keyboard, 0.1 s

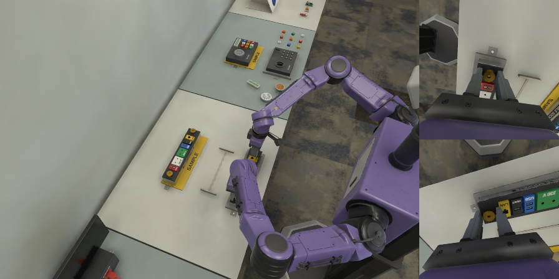R 208 1112 764, 0 100 0, -43 0 -90, 32. L 119 1112 537, 0 100 0, -95 0 32, 32. Base. Camera 1178, 0 80 59, 100 -1 0

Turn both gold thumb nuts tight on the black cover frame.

R> e10 x10 L> e10 x13
